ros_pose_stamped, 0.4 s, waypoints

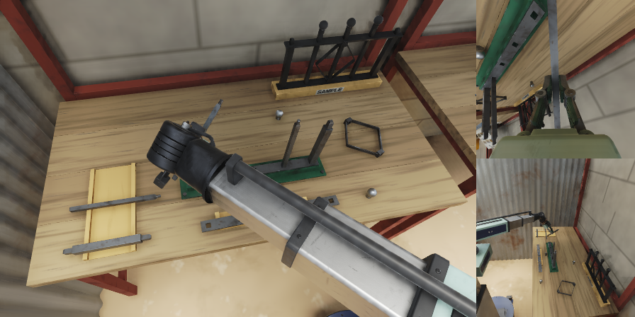R 474 -645 195, -14 -59 -80, 74 -59 31, 12. Base. Camera 461 -245 761, -12 -51 -85, -98 19 3
pose: {position: {x: 0.4737, y: -0.6452, z: 0.1953}, orientation: {x: 0.872, y: 0.372, z: -0.188, w: 0.256}}
gripper: {position: 0.0115}
base: {forward: 0.0000, left: 0.0000, turn_left: 0.000}

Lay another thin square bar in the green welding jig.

pose: {position: {x: 0.3882, y: -0.6347, z: 0.1958}, orientation: {x: 0.734, y: 0.482, z: -0.319, w: 0.356}}
gripper: {position: 0.0000}
